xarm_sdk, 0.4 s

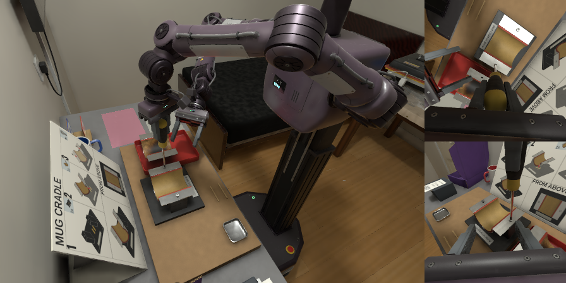R 441 -99 170, 59 66 -46, 74 -67 0, 70. L 524 -69 255, 0 -1 -100, 90 45 0, 29. Base. Camera 666 485 735, -37 -64 -67, -90 44 8
right.set_servo_cartesian([440.9, -98.7, 169.6, 180.0, -62.3, 48.1])
right.set_gripper_position(541)
left.set_servo_cartesian([524.1, -69.2, 254.9, -179.7, 0.3, 116.4])
left.set_gripper_position(222)
base.move(0.0, 0.0, 0.0)

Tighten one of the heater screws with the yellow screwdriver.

right.set_servo_cartesian([441.2, -98.9, 169.4, 180.0, -62.2, 48.1])
left.set_servo_cartesian([524.1, -69.3, 253.2, -180.1, 0.3, 61.9])
left.set_gripper_position(0)
base.move(-0.1, 0.1, 0.0)
